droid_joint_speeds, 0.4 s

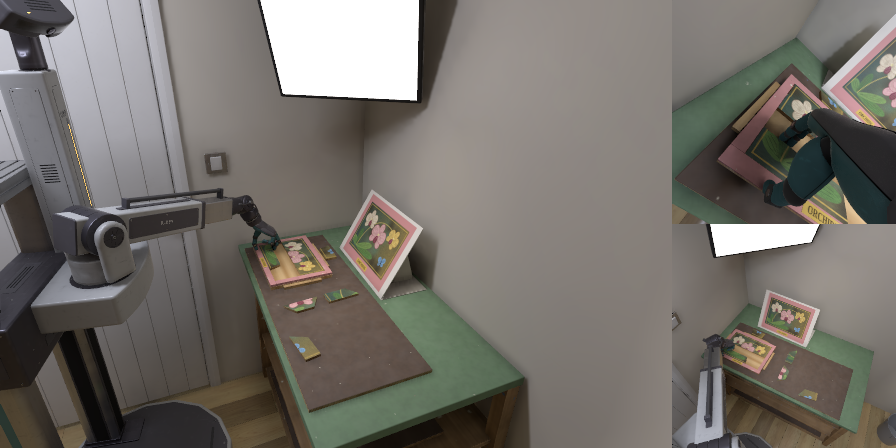R joints -51 76 128 -21 -56 49, 495 490 48, -16 -3 -99, 97 18 -16, 60, tips 15 10 122, 24 86 123, 6 86 123, -9 31 78, -18 33 69. Torso joints 706. Base. Camera 491 -1055 868, 18 89 -42, 98 -20 0

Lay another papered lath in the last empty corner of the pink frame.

[0.03, 0.07, 0.006, 0.02, -0.04, -0.05, 0.36, 0.000, 0.000, 0.000, 0.000, 0.000, 0.000, 0.000, -0.001, 0.003, 0.000, 0.000, 0.000, 0.000, 0.000, 0.000, 0.000, 0.000, 0.000, 0.000]
